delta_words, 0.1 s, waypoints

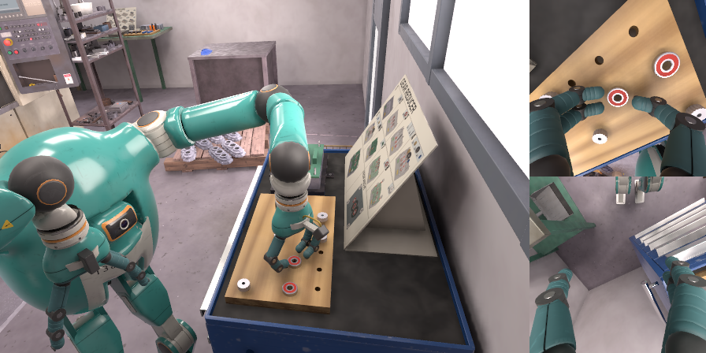R -303 461 388, 0 100 0, 60 0 80, 126, tips 0 -75 146, 12 74 147, -12 74 147. L 17 544 546, 0 100 0, -78 0 -63, 34, tips 0 27 130, 12 -25 131, -12 -25 130. Base. Camera 1534, -4 52 85, 100 8 0

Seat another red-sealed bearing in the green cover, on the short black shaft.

R near 1i500500500 L down 5 away 1t500500500i500499501m500499500 B500500500
